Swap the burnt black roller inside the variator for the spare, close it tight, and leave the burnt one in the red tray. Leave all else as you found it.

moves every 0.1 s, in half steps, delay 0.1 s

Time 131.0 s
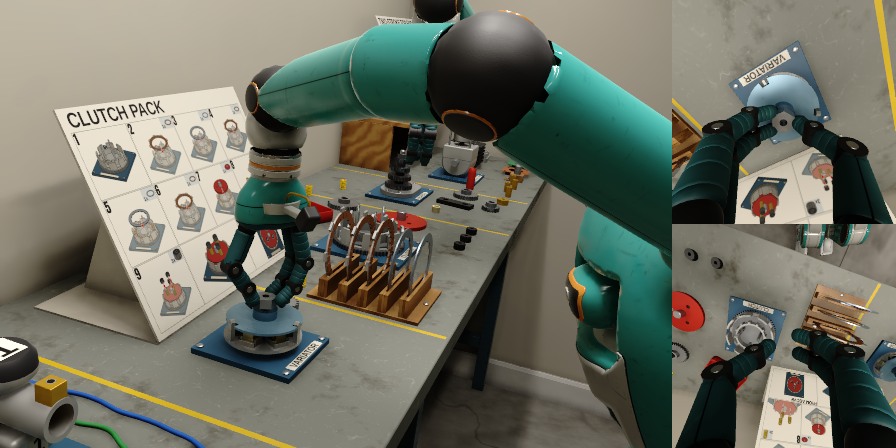C518 R538553512500600500495500400017t500482646i512516647m488516647e575521573 L487586436500600500425500434015t500517644i512484646m488485645e530511376

L501498502501384498500t500479490e512474518
L501498502500390500500t500484493i500511496m500511496
L501498502500432500500t500494498i500504499m500504499
L501498502500476500500t500501500i500499500m500499500
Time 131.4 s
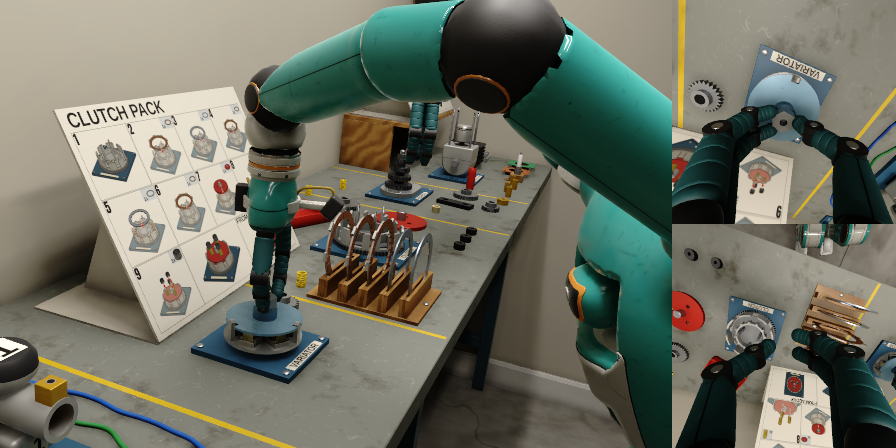C518 R538553512500600500495500400017t500482646i512516647m488516647e575521573 L487586436500600500508500400016t500518644i512484646m488485646e532505379

Lt500502500i500498500m500498500
Lt500502500i500497500m500497500
Lt500503500i500496500m500496500
hold
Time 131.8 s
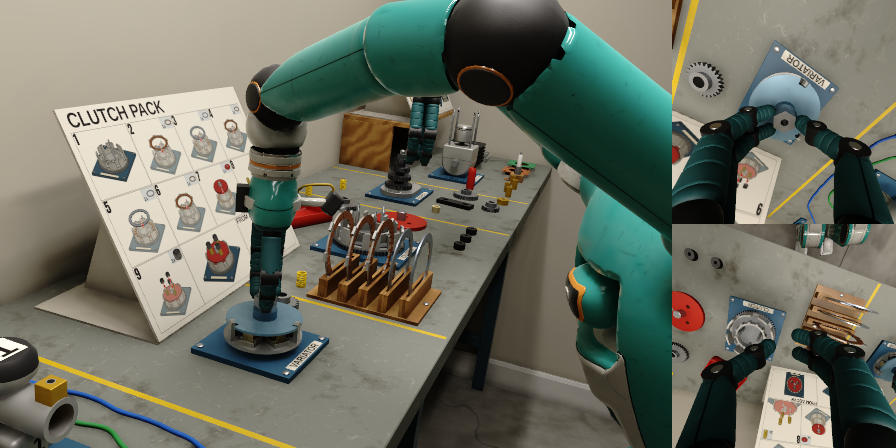C518 R538553512500600500495500400017t500482646i512516647m488516647e575521573 L487586436500600500512500401022t500521645i512482646m488482646e532505380

hold
Li500498500m500497500
Lt500501500i500498500m500497500
Lt500502500i500498500m500497500
hold
Lt500501501i500499501
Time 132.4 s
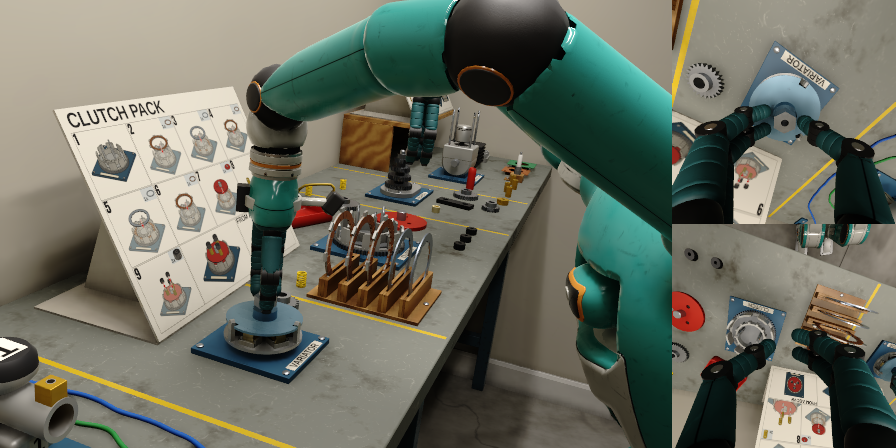C518 R538553512500600500495500400017t500482646i512516647m488516647e575521573 L487586436500600500512500401031t500525645i512477647m488477646e532505380

hold
Li500499500m500499500
L500500500500508500500
L500500500500548500500
L500500500500592500500
L500500500500612500500
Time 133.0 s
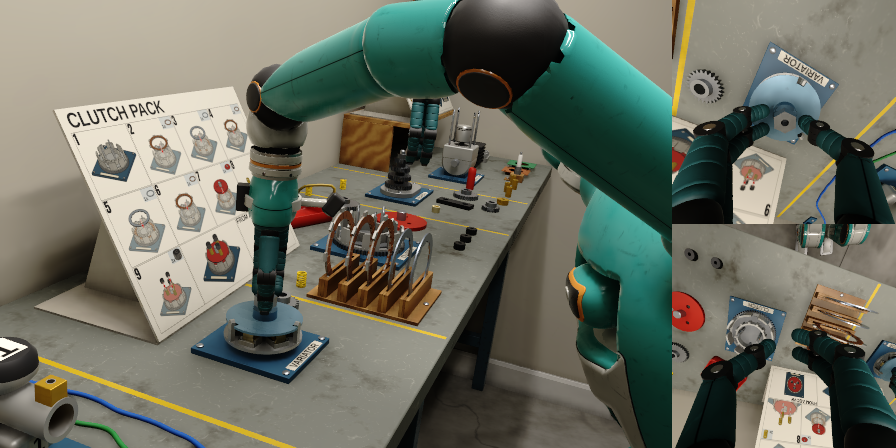C518 R538553512500600500495500400017t500482646i512516647m488516647e575521573 L487586436500600500487500401032t500525646i512476646m488476646e531507378

L501500498500614500500
L500500500500614500500
L500500500500616500500
L500500500500616500500e494516492
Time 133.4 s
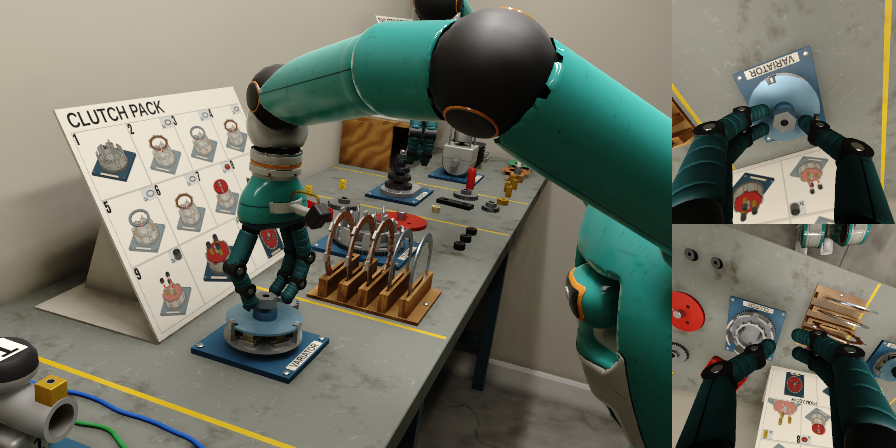C518 R538553512500600500495500400017t500482646i512516647m488516647e575521573 L487586436500600500416500446032t500525646i512476646m488476646e529513375

L500500500500616500500
L500500500500616500500
L501502498500616500500
L500500500500616500500e495514495
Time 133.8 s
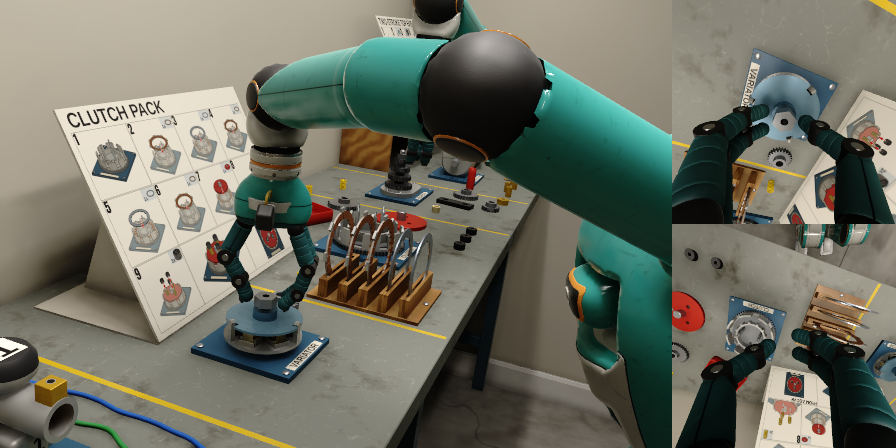C518 R538553512500600500495500400017t500482646i512516647m488516647e575521573 L487586436500600500405500530032t500525646i512476646m488476646e527517373

L500500500500616500500
L500500500500616500500
L500502500500616500500
L498500499500616500500e497512497
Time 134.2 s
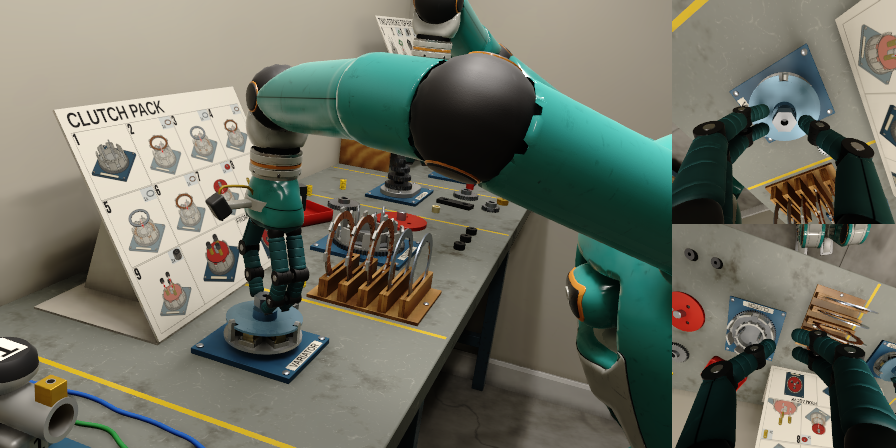C518 R538553512500600500495500400017t500482646i512516647m488516647e575521573 L487586436500600500463500593032t500525646i512476646m488476646e526520372

L500500500500616500500
L500500500499616502500
L500500500500614500500
L500500500500616500500e497512497
